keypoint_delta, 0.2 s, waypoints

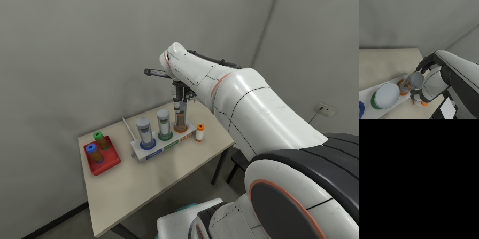R 4 403 564, -1 100 -1, 27 1 96, 75, tips 21 19 176, 33 115 178, 9 115 178, -14 57 94, -30 55 84. Camera 609, 0 67 74, 100 0 0

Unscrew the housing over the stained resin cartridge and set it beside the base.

R500500501487500511515499491t500500500i500500500r500500500l500500500
